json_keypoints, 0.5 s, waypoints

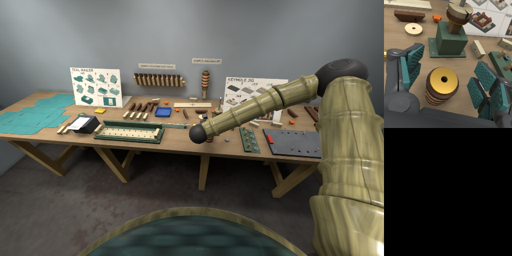R 707 -113 111, 76 -36 -54, -43 -90 0, 82. Base. Camera 133 -1 656, 72 0 -70, 0 -100 0
{"arm": {"points": [615.0, -69.1, 175.3, 728.4, -66.5, 111.0, 684.6, -158.7, 110.9]}, "base": [0.0, 0.0, 0.000]}

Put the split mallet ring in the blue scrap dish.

{"arm": {"points": [690.0, -104.4, 268.5, 793.7, -97.2, 189.8, 749.9, -189.4, 189.8]}}
